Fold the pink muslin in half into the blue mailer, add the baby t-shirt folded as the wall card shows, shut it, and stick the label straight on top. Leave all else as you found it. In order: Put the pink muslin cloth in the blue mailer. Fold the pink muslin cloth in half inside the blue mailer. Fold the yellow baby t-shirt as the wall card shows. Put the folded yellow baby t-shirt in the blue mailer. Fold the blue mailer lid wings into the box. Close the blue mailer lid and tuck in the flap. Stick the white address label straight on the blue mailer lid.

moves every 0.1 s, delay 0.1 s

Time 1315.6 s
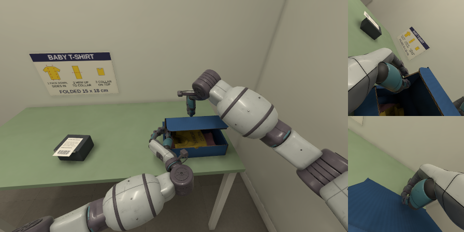C534 R522609417499600508491492599000t521550653i530565654m506563654e608592313 L490615388518500598598499482000t521448653i530428654m506427655e408625281 E495535

hold
R500499500
R499500500500500500500
R500500500
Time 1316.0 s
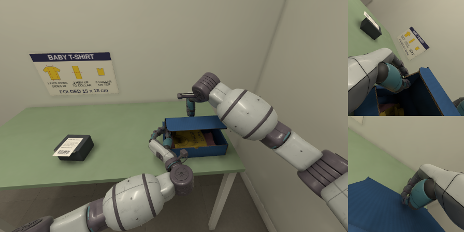C534 R522609417499600509491491599000t521550653i530565654m506563654e609592313 L490615388518500598598499482000t521448653i530428654m506427655e408625281 E495535

hold
Lt500496499i500502500m500501500
Lt501500500i500501500m500501500
Lt500501500i500499500m500499500
hold
Lt499501500i500499500m500498500
Li500498500
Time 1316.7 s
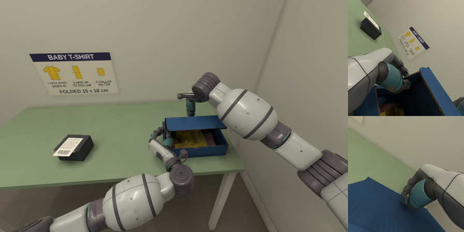C534 R522609417499600509491491599000t521550653i530565654m506563654e609592313 L490615388518500598598499482004t521450653i530427654m506425655e408625281 E495535

Lt500505500i500495500m500495500
Ri500497499 Lt500512500i500490500m500492500
R500501500 Lt500513500
Li500495500
